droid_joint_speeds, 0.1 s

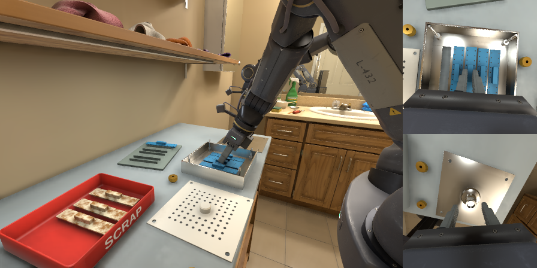R joints -21 48 -20 68 -5 69 -29, 582 -145 80, 0 0 -100, 62 -79 0, 52. L joints -2 36 21 110 -75 46 -90, 505 124 32, 41 12 -91, 28 -96 1, 11. Torso joints 462. Base. Camera 185 593 301, 63 -71 -31, -74 -68 3

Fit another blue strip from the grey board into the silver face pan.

[0.00, 0.01, 0.00, -0.01, 0.00, 0.01, 0.00, 0.53, 0.00, 0.05, -0.04, 0.00, -0.07, -0.04, 0.06, 1.00, -0.001, 0.000, 0.000, 0.00]
